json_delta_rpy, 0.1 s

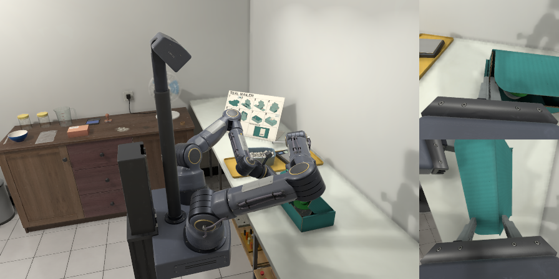R 503 -57 188, 23 0 -97, 97 0 23, 58. L 498 106 118, 86 1 -50, 2 -100 2, 1. Base. Camera -96 -1046 935, 19 88 -43, 97 -23 -4

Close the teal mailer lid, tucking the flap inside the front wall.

{"left": {"grip": 0.19}}
